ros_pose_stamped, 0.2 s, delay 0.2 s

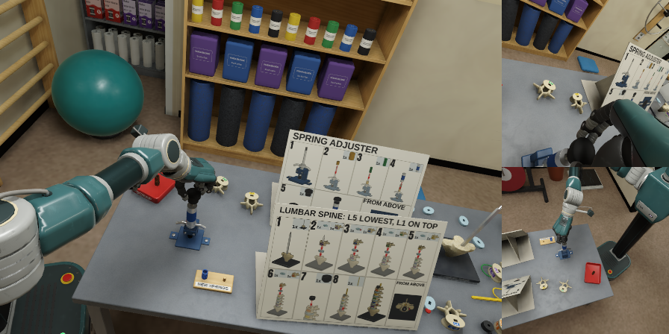R 548 -134 197, 0 1 -100, 89 46 1, 28, tips 15 25 124, 23 67 126, 5 69 125, -10 43 56, -22 42 51. Base. Camera 427 -709 846, 31 67 -67, 95 -27 16
pose: {position: {x: 0.5476, y: -0.1338, z: 0.1967}, orientation: {x: -0.520, y: -0.854, z: -0.005, w: 0.000}}
gripper: {position: 0.0277}
thumb: {thumb_x: 0.0148, thumb_y: 0.0251, thumb_z: 0.1241}
index: {index_x: 0.0231, index_y: 0.0669, index_z: 0.1255}
middle: {middle_x: 0.0052, middle_y: 0.0687, middle_z: 0.1248}
ring: {ring_x: -0.0099, ring_y: 0.0430, ring_z: 0.0558}
little: {little_x: -0.0219, little_y: 0.0418, little_z: 0.0507}
base: {forward: 0.0000, left: 0.0000, turn_left: 0.000}

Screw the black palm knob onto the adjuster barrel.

pose: {position: {x: 0.5475, y: -0.1326, z: 0.1905}, orientation: {x: -0.520, y: -0.854, z: -0.005, w: 0.001}}
gripper: {position: 0.0133}
thumb: {thumb_x: 0.0192, thumb_y: 0.0661, thumb_z: 0.1060}
index: {index_x: 0.0205, index_y: 0.0444, index_z: 0.1176}
middle: {middle_x: 0.0052, middle_y: 0.0482, middle_z: 0.1159}
ring: {ring_x: -0.0102, ring_y: 0.0424, ring_z: 0.0560}
little: {little_x: -0.0216, little_y: 0.0417, little_z: 0.0506}
base: {forward: 0.0000, left: 0.0001, turn_left: 0.000}
